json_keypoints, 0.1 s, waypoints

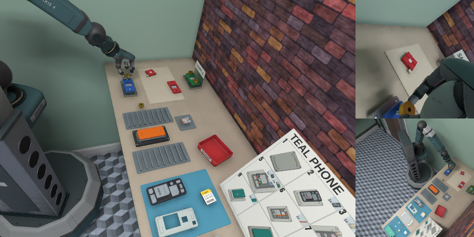R 287 -407 60, -11 -10 -99, 63 -77 1, 10, tips 15 28 124, 16 62 125, 7 45 63. Base. Camera -521 -572 665, 68 -9 -72, 3 -99 15
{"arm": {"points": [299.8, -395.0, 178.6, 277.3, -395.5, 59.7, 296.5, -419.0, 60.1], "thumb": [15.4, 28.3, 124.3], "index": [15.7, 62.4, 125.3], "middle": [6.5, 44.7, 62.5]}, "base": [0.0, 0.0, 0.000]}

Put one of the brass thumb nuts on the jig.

{"arm": {"points": [299.9, -395.1, 168.9, 280.6, -398.8, 50.1, 293.0, -414.4, 50.2], "thumb": [16.3, 42.1, 120.4], "index": [17.6, 49.3, 121.3], "middle": [6.5, 44.8, 62.6]}, "base": [0.7, 0.0, 0.000]}
